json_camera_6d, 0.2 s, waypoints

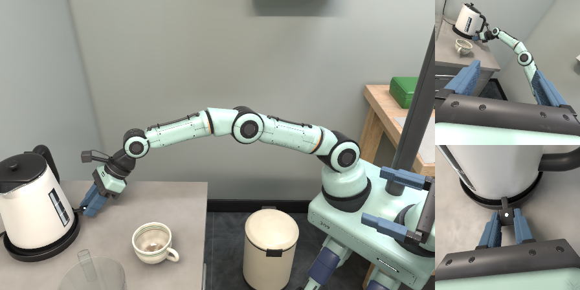R -350 170 959, -61 78 14, -50 -51 70, 26. L 297 94 651, -82 -28 51, 51 -76 40, 94. Camera 729, 0 -81 -58
{"right": {"position": [-0.350, 0.170, 0.959], "rotation": [-0.616, -0.359, -0.701, -0.499, -0.511, 0.700], "gripper": 0.026}, "left": {"position": [0.297, 0.094, 0.651], "rotation": [-0.274, -0.588, -0.761, 0.510, -0.760, 0.403], "gripper": 0.094}}

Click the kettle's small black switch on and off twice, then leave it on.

{"right": {"position": [-0.349, 0.159, 0.952], "rotation": [-0.610, -0.363, -0.705, -0.502, -0.512, 0.697], "gripper": 0.025}, "left": {"position": [0.298, 0.094, 0.651], "rotation": [-0.273, -0.588, -0.761, 0.511, -0.759, 0.404], "gripper": 0.094}}
